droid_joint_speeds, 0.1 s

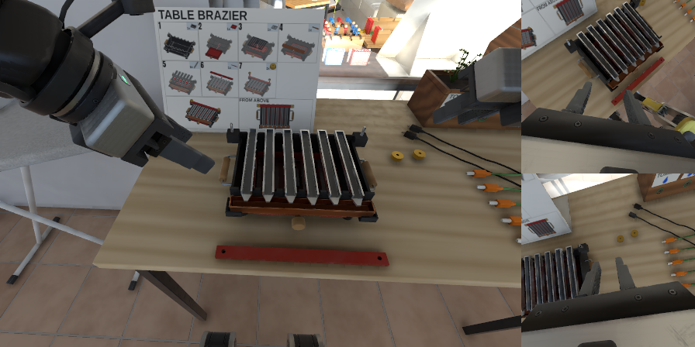R joints 96 78 -75 133 -103 85 56, 414 -287 211, 56 -1 -83, -2 -100 0, 28. L joints 115 60 -91 141 -83 64 32, 331 97 211, 33 -44 -84, -80 -60 0, 58. Torso joints 357. Base. Head 1 49. Camera 118 2 407, 66 1 -75, 2 -100 0

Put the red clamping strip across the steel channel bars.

[0.00, 0.07, 0.02, -0.01, 0.04, -0.01, -0.08, 0.75, -0.26, -0.77, -0.08, -0.02, -0.32, -0.33, 0.07, 0.48, -0.002, 0.000, 0.000, 0.00, 0.00, 0.00]
